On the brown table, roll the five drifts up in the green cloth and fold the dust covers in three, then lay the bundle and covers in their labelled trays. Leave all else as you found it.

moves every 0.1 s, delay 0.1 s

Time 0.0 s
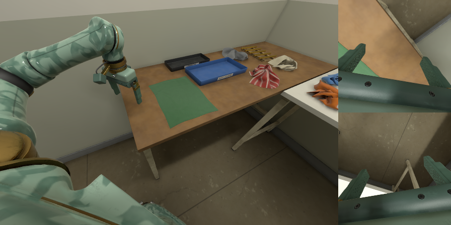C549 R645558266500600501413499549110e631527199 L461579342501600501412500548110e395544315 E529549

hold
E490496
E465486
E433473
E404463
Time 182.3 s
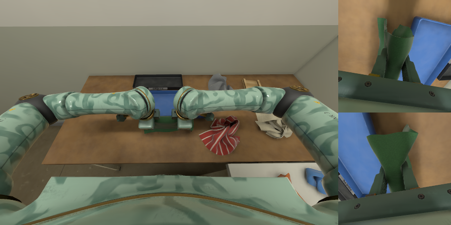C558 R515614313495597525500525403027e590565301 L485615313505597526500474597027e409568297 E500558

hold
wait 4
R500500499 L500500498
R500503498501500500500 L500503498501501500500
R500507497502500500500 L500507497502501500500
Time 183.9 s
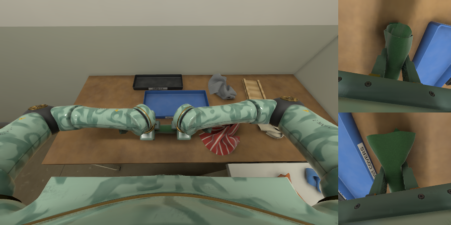C558 R515625307495596528500528404027e589572297 L485625307506596529499471596027e409575292 E500558

R500506486498500500500 L500506486498500500500
R500507486496500500500 L500507485496500501500
R500507485495500500500 L500507485494501501500
R500506485492500500500 L500506484492501500500
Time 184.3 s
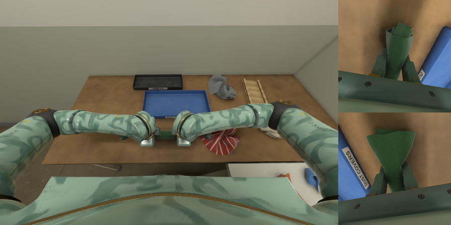C558 R515628301496597523500523403027e589575296 L485629301505597524500476597027e409578291 E500558

R500506484489500500500 L500506483489500500500
R500506484488500500500 L500506484488501500500
R500506486489500500500 L500506486488501500500
R500504490491500500500 L500504490491500500500
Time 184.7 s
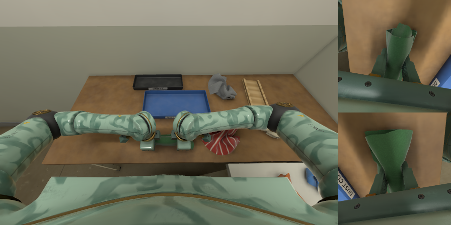C558 R515632294495600507500507400027e589576295 L485632294506600508500492600027e409578290 E500558

R500503494494500500500 L500502494494500500500
L500500497497501500500
R500500499499500500500
L500499499
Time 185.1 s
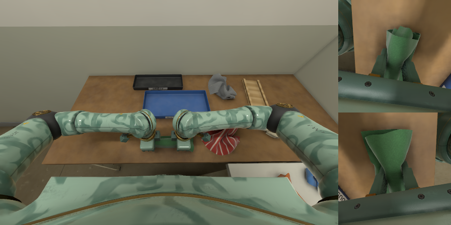C558 R515633292495600500500500400027e589577295 L485634292506600500500500600027e409579290 E500558

hold
hold
R501500500498500500500 L500499500498501500500
R501500500495500500500 L500499500495501500500
R501500501491501500500 L500498501491500501500
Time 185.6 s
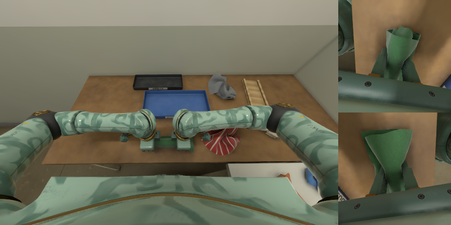C558 R515633292495600498500498400027e589576295 L485634292506600499500501600027e409579290 E500558

R501499501487500500500 L500498501487500501500
R501498502485500500500 L500497502485501500500
R500498503485501500500 L499497502485500500500
R500497503485500500500 L499497502485500501500
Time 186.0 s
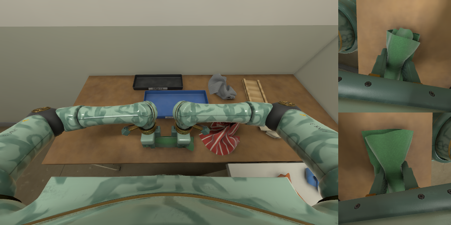C558 R515633293495598480500480402027e589575296 L485633293505598480500520598027e410577292 E500558

R501497503485500500500 L500497503485500500500
R501497503484500500500 L500496504485500500500
R500497503484500500500 L499496503485500500500
R500496504485500500500 L500497503485500500500
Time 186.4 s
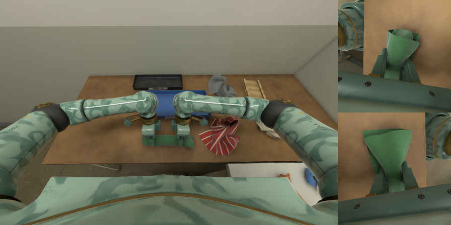C558 R515632294495590457500457410027e587574297 L485632294505590458500542591027e413575295 E500558

R500497504487500500500 L500497503487500500500
R500498502491501500500 L500497503490500500500
R500499501494501500510 L500499501494500500510
R500499500497500500504 L500499500497500500504
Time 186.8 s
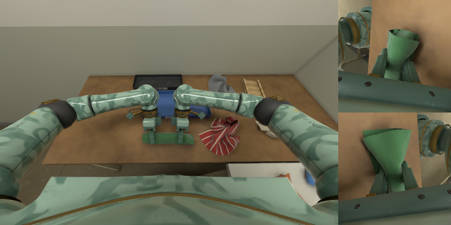C558 R515631295494580440500440420027e583573299 L485631295505580440500560580027e417574297 E500558

R502501501 L499501500
R501498502500500500506 L499499501500500500505e499503498
R501495502500500500510 L499495502501500500510
R501493503 L499493504
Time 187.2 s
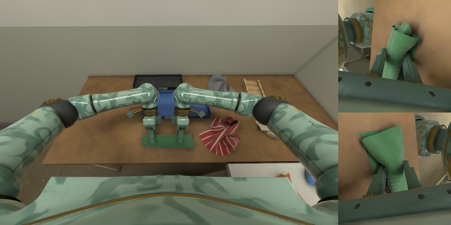C558 R515630296494578438500438422037e582573299 L485630296505578438500562578037e418574297 E500558

R500491506 L500491506
R500492507 L500492506
R500494506500500500506 L500494506500500500506
R500493508 L500493509
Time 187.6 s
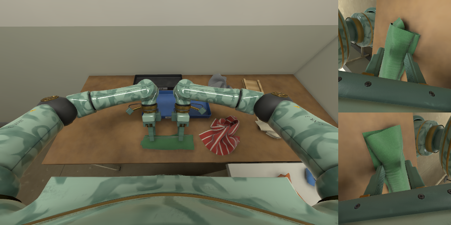C558 R515627298494578438500438422041e582571301 L485627298505579439500561579041e418572298 E500558

R501491511 L500491511
R503489512503500500500 L497489512502500500500
R506487511506500499500e507492502 L494488511505500501500
R511484508510500499500 L489484508510500501500
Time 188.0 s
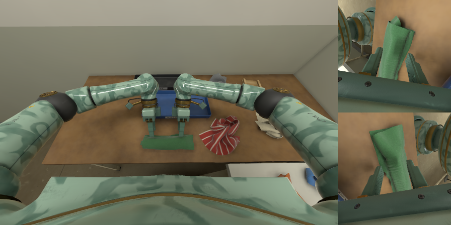C558 R516623303494579439500439421047e581567302 L484624303505579439500561580047e419569300 E500558

R515482506514500499503 L485482505515501501503
R518480504516499498500 L482480505517501502500
R518480504517499498500 L482480504516501502500
R518480505517500498500 L482480505516502502500
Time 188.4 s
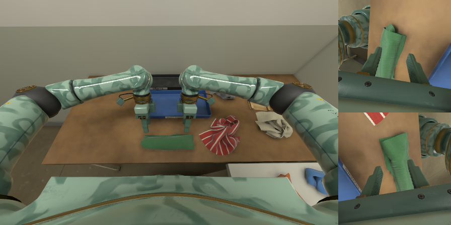C558 R522616306497590456499456410050e590561302 L478616306503590457499543590050e410562300 E500558

R517480505516500498500 L483481505516502502500
R514484504512499498500 L486484503512501501500
R510489503508499499500 L490489502508500501500
R505495501504500500500 L495495502504500501500
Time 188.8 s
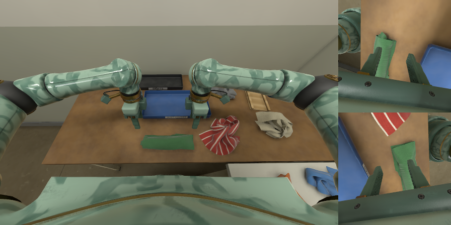C558 R529607308499598479499479402050e599554301 L471608308500598479501521598050e401556297 E500558

hold
hold
L500499499
hold
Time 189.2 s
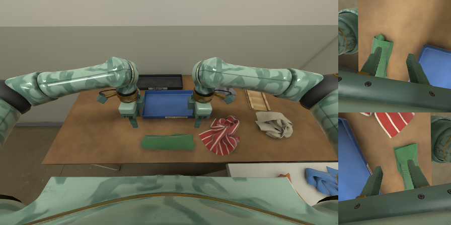C558 R531606308499598483498483402050e601553300 L469607309500598482500518598050e400554297 E500558

R503499499500498500500 L504500499501502500500
R507499499501496500496 L508500498501504500496
R514498497502492500500 L515500497501507499500
R521498496502489501497 L522500497502510499497e519507509
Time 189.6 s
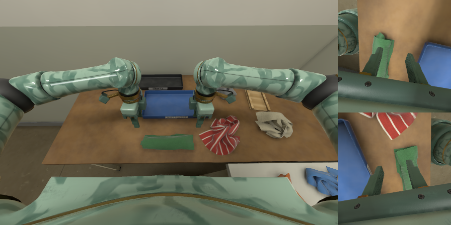C558 R533606308500599484503484401046e602553299 L472606308499599483505517598046e402555298 E500558

R526498495502486501500 L529500496502513499500
R530497494502484501496e524503481 L533500496503514498496
R531497494502483501500 L534501496503515498500
R531497494502483501497 L534501495503515499497
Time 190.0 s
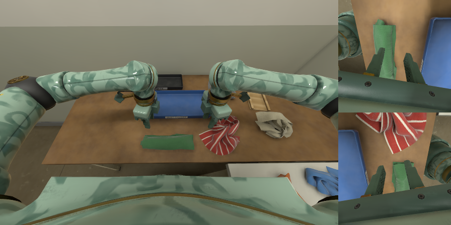C558 R545605306501599487525487404039e611554292 L485607307498599487525513596039e412557303 E500558

R531497494502483501500 L535500495503515499500
R531497494502484501497 L535500496503515498496
R531497494502484502500 L534500495503515498500e532509503
R530497494502483502496 L534500495503515498497
